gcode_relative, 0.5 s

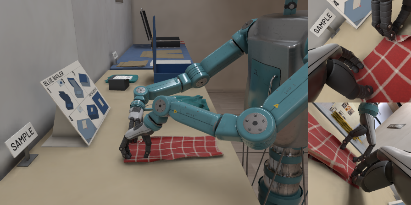R 611 -66 16, 20 44 -88, 22 85 48, 0, tips 17 45 122, 24 53 124, 5 50 125. L 604 54 16, 0 0 -100, -96 26 0, 44, tips 15 -17 124, 21 -76 125, 4 -76 125. Base. Camera 629 867 503, -10 -94 -34, -99 12 -2

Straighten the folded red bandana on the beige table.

T1 G91 G1 X-0.3 Y0.7 Z-0.2
T2 G91 G1 X0.8 Y6.5 Z-0.8 A0.0 B0.0 C0.0 S44.5
T2 M100 (index) 1.2 0.0 0.0
